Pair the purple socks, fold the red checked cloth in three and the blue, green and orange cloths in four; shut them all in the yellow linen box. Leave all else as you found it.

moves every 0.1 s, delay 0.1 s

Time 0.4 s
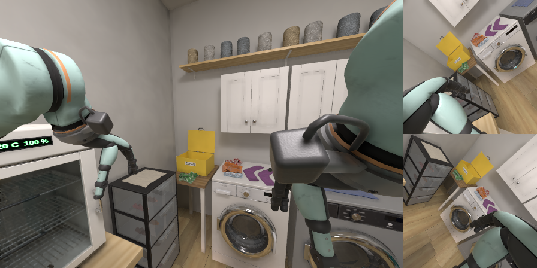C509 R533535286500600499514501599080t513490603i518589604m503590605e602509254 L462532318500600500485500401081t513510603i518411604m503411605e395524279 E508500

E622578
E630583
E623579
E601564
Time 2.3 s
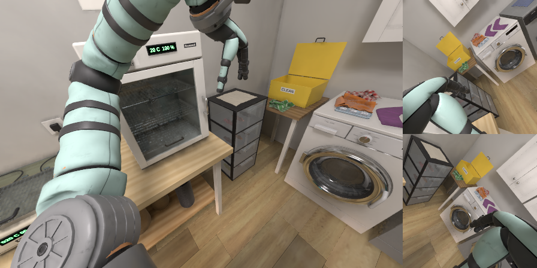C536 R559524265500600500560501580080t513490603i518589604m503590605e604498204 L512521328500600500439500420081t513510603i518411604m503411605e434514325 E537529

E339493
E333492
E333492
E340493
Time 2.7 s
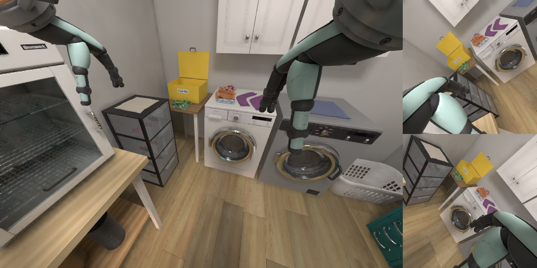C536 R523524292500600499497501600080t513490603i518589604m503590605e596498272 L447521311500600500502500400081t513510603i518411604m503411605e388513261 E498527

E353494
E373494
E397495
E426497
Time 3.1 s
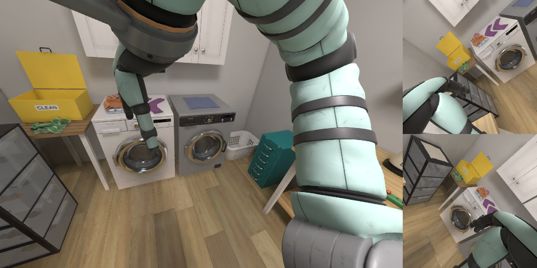C532 R478525290500600499436501577080t513490603i518589604m503590605e548499320 L407522259500600500563500423081t513510603i518411604m503411605e391515184 E460526

E456498
hold
hold
hold
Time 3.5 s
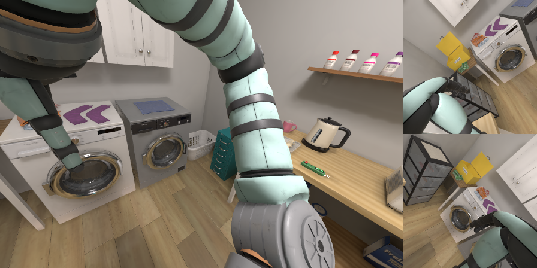C530 R463526282500600500419501558080t513490603i518589604m503590605e523500328 L401523234500600500581500441081t513510603i518411604m503411605e405515157 E446525

hold
hold
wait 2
B502500500
B507499499
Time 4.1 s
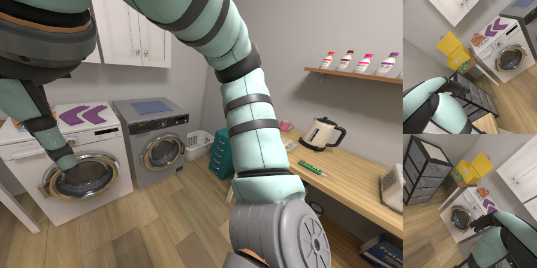C530 R463526282500600500418501558080t513490603i518589604m503590605e522500329 L401523233500600500581500442081t513510603i518411604m503411605e406515156 E445525

B512498498
B517497497
B522496496
B527495495
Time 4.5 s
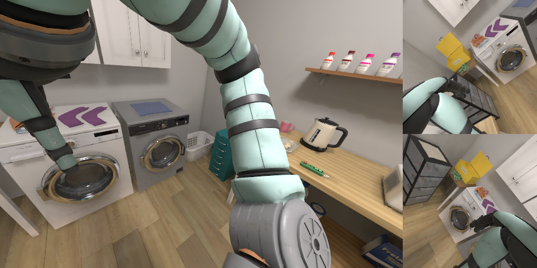C530 R462526282500600500418501558080t513490603i518589604m503590605e522501328 L401523233500600500581500442081t513510603i518411604m503411605e406516155 E445525

B531495494
B535494493
B540493492
B544493492
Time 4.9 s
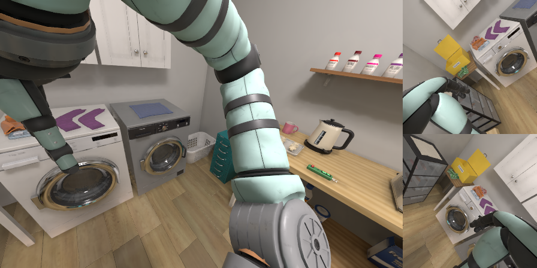C530 R462526282500600500418500558080t513490603i518589604m503590605e523500328 L401523233500600500581500442081t513510603i518411604m503411605e407516154 E445525

B548492491
B551491490
B555491490
B558491489
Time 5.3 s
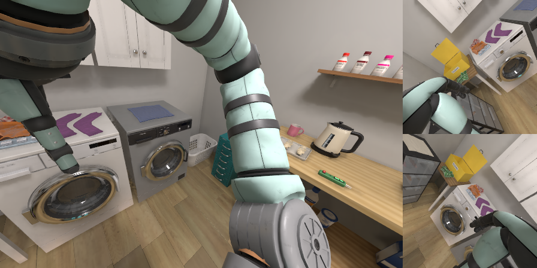C530 R462526282500600500418501558080t513490603i518589604m503590605e524500327 L401523233500600500581500442081t513510603i518411604m503411605e408516154 E445525

B560490488
B562489488
B564489488
B566488488
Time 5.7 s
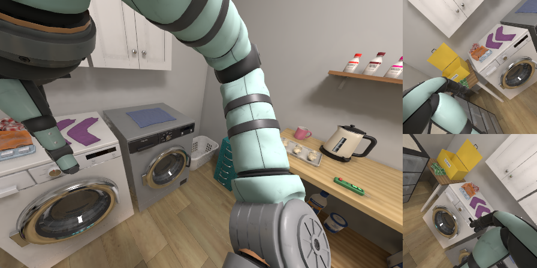C530 R462526282500600500418501558080t513490603i518589604m503590605e524500326 L401523233500600500581500442081t513510603i518411604m503411605e409516153 E445525

B567488488
B569488487
B569488487
B569488487
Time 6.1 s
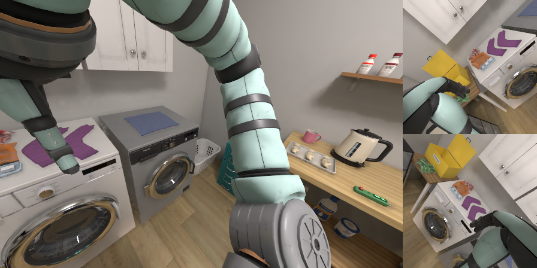C530 R462526282500600500418501558080t513490603i518589604m503590605e524500326 L401523233500600500581500442081t513510603i518411604m503411605e409516153 E445525

B568488487
B568488487
B568489487
B566489488
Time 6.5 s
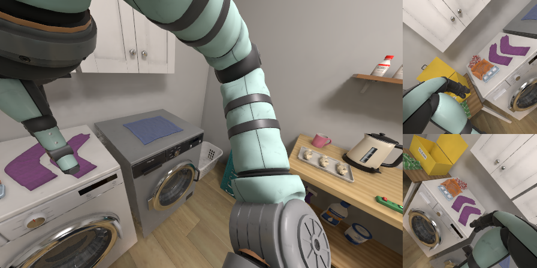C530 R463526282500600500418501558080t513490603i518589604m503590605e525500326 L402523233500600500581500442081t513510603i518411604m503411605e409515152 E445525

B564489488
B562489488
B559490489
B557490490
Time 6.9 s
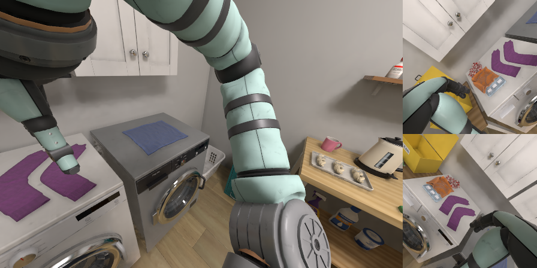C530 R463526282501600499418501558080t513490603i518589604m503590605e525500326 L402523233500600500581500442081t513510603i518411604m503411605e409515153 E445525

B554491490
B550492490
B546492491
B543493492
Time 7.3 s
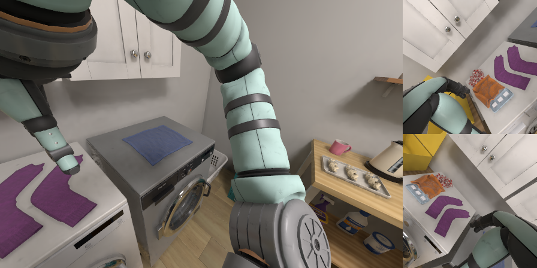C530 R463526282501600499418501558080t513490603i518589604m503590605e524500326 L402523233500600500581500442081t513510603i518411604m503411605e409515153 E445525

B539493493
B534494494
B530495494
B526496495
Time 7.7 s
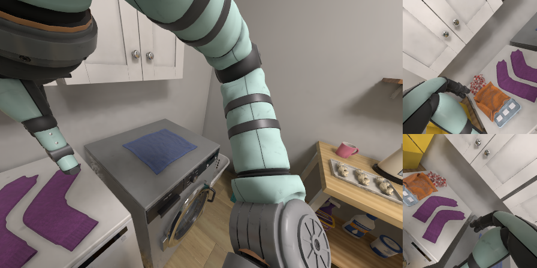C530 R463526281501600499418501558080t513490603i518589604m503590605e524500327 L402523232500600500581500442081t513510603i518411604m503411605e408515154 E445525

B521497496
B515498497
B510498498
B506499499
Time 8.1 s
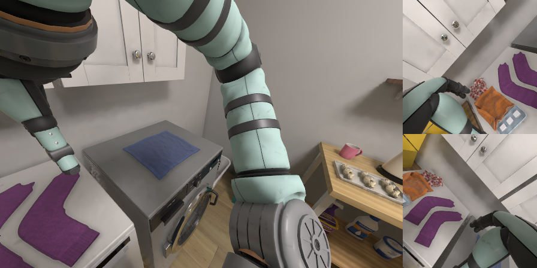C530 R463526281501600499418501558080t513490603i518589604m503590605e524500327 L402523232500600500581500442081t513510603i518411604m503411605e407515154 E445525

hold
hold
hold
hold
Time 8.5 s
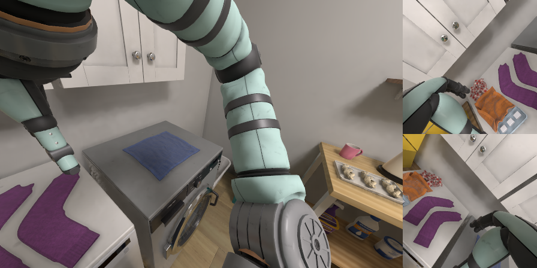C530 R463526282500600500418501558080t513490603i518589604m503590605e522500329 L402523233500600500581500442081t513510603i518411604m503411605e406515156 E445525

hold
E502500
E517502
E545504
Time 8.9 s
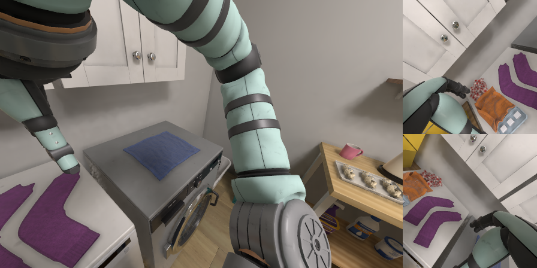C530 R463526282501600499419501558080t513490603i518589604m503590605e523500328 L401523233500600500581500441081t513510603i518411604m503411605e406515156 E445525

E579507
E609510
E628512
E634512
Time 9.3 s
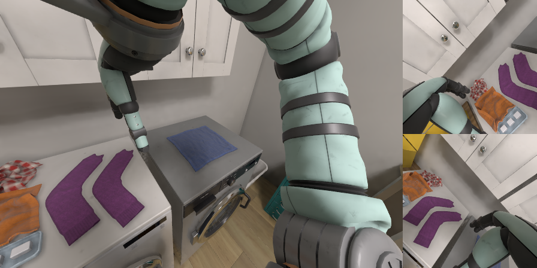C534 R484524292500600499443501582080t513490603i518589604m503590605e556499315 L410521268500600500556500417081t513510603i518411604m503411605e387514194 E465527

E625511
E602509
E568506
hold
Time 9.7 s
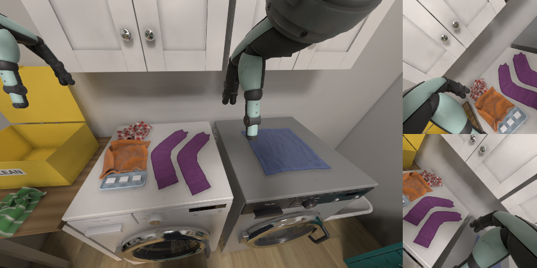C538 R519523293500600499492501600080t513490603i518589604m503590605e593497277 L442520308500600500508500400081t513510603i518411604m503411605e386512255 E495529

hold
hold
hold
hold
hold
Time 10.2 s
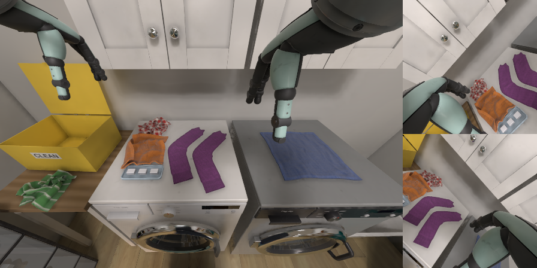C539 R524523291500600499500501600080t513490603i518589604m503590605e597497270 L449520313500600500500500400081t513510603i518411604m503411605e389512265 E500530

hold
B505497500
B516491501
B529483501
B537478501
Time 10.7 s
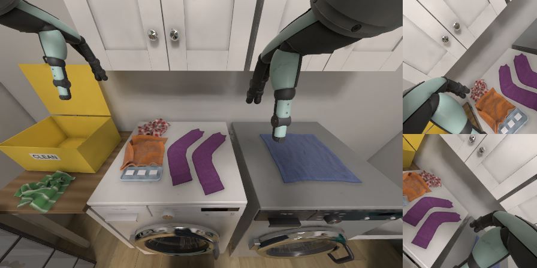C538 R525522292500600500500500600080t513490603i518589604m503590605e598498271 L449520314501600501500501400081t513510603i518411604m503411605e390513266 E500530

B538478501
B531483501
B517490501
hold
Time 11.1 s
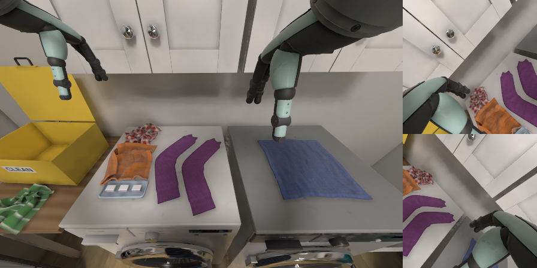C540 R524523291499600498500502600080t513490603i518589604m503590605e594497265 L449520313499600499500499400081t513510603i518411604m503411605e386512260 E500530

hold
hold
hold
hold
